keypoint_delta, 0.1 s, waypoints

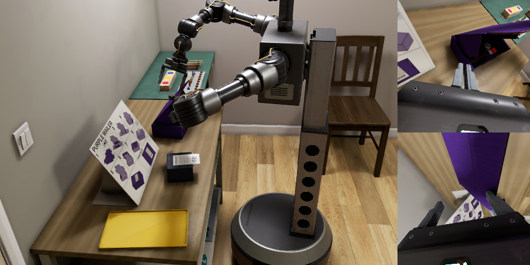R -176 759 1779, -35 89 -30, 93 29 -24, 100. L -151 864 1612, -39 65 65, 80 -11 59, 6. Base. Camera 1015, -2 50 86, 100 5 0

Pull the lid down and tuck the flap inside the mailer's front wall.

R500499500497500502505503501 L442562488608448545589446575 B500500500
